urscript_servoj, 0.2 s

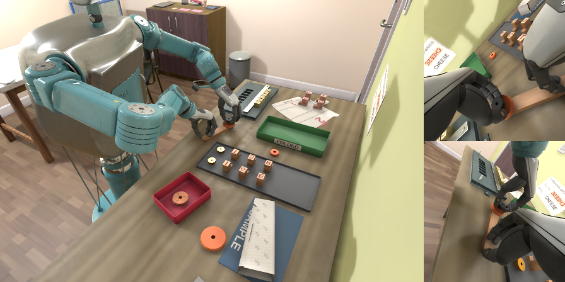R joints 97 22 -109 122 -144 62 -103, 419 20 30, 1 1 -100, 76 65 2, 18, tips 15 30 124, 23 63 126, 6 63 125. L joints 63 41 -64 121 36 -79 51, 498 119 45, 0 1 -100, -94 34 0, 23, tips 16 -27 124, 24 -64 125, 7 -64 126. Torso joints 220. Base. Camera 654 -723 623, -21 75 -63, 97 24 -3
servoj([1.6894, 0.3813, -1.9001, 2.1317, -2.5080, 1.0779, -1.7901]) # right
rq_move(207) # right
set_thumb([0.015, 0.030, 0.124]) # right
set_index([0.023, 0.063, 0.126]) # right
set_middle([0.006, 0.063, 0.125]) # right
servoj([1.0924, 0.7096, -1.1187, 2.1154, 0.6207, -1.3844, 0.8835]) # left
rq_move(195) # left
set_thumb([0.016, -0.027, 0.124]) # left
set_index([0.024, -0.064, 0.125]) # left
set_middle([0.007, -0.064, 0.126]) # left
set_torso([0.220])
set_base([0.000, 0.000, 0.0000])

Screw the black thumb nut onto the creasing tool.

servoj([1.6826, 0.3772, -1.9093, 2.1190, -2.5018, 1.0754, -1.7955]) # right
rq_move(199) # right
set_index([0.025, 0.068, 0.127]) # right
set_middle([0.007, 0.065, 0.126]) # right
servoj([1.1802, 0.8021, -1.1650, 2.0009, 1.0123, -1.0777, 0.2943]) # left
rq_move(240) # left
set_thumb([0.017, -0.041, 0.120]) # left
set_index([0.023, -0.059, 0.123]) # left
set_middle([0.006, -0.057, 0.123]) # left
set_torso([0.219])
set_base([0.000, 0.000, -0.0001])
